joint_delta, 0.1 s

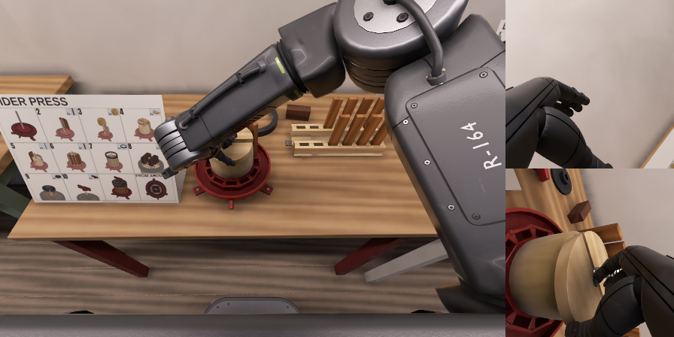R joints 114 -10 -122 99 72 -81 91, 468 57 168, 11 -48 -87, 98 20 1, 29, tips 12 11 105, 13 68 105, 5 38 53, -9 35 47, -18 35 43. L joints 85 106 -64 114 126 -37 -25, 451 405 419, 55 -27 -79, -71 34 -62, 81, tips 13 10 103, 18 -89 104, 3 -90 105, -11 -90 102, -24 -88 86. Torso joints 685. Base. Head 0 54. Camera 125 3 585, 58 0 -81, 0 -100 0

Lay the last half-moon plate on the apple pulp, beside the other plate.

R492500497500491501507485t501511499i500489499m500500500r500500500l501499501 B500500500
